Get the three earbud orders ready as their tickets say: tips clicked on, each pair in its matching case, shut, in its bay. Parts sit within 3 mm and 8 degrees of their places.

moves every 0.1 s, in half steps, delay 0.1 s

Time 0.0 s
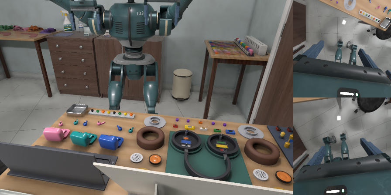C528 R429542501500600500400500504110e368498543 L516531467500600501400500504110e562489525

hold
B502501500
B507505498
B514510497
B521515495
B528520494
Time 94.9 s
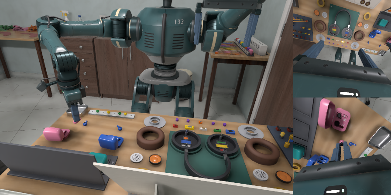C528 R432606401501600500439500579010e400535467 L548531379500600500401500516110e600490430

R451500468498458501500
R483500490
hold
hold
R500500500
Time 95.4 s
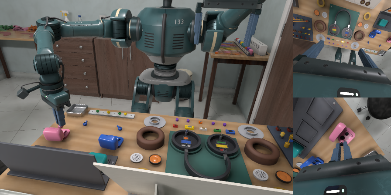C528 R426606397500600499426501567010e400536466 L548531379500600500401500516110e600490430

R500504500
R500528500
R500550500503500501500
R500546500
R500530500
hold
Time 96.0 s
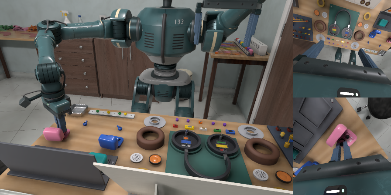C528 R426614397500600501426499567010e401540464 L548531379500600501401500516110e600490430

R500504500
hold
hold
R500502500
R500504500
hold
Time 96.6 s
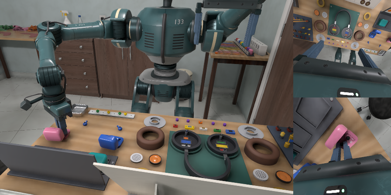C528 R426616397500600500426500567010e401540464 L548531379500600500401500516110e600490430

R500504500
hold
hold
R500504500500500500510
R500504500500500500506
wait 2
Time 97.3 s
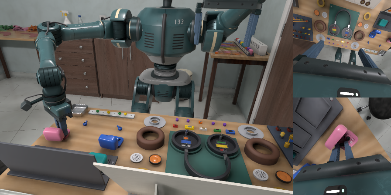C528 R426616397500600500426500567016e401540464 L548531379500600501401500516110e600490430

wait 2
R500486500
R500468500
R500440500500498500500
R501420497500494500514
R495428486500480500500
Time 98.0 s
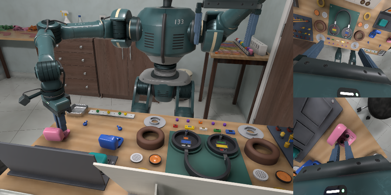C528 R426606397500600500425500566016e400536466 L548531379500600501401500516110e600490430

R491450472500460500500
R485476457500440500500e520490469
R484496448500430500500e526498463
R485518452500436500500e525508466
R488532465500448500500
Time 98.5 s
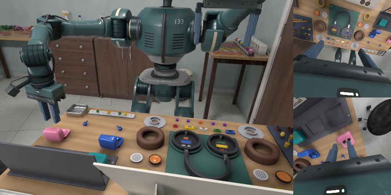C528 R423598386500600500403500524030e406534458 L548531379500600500401500516110e601490430

R492524481500470500500
hold
hold
hold
R499518498
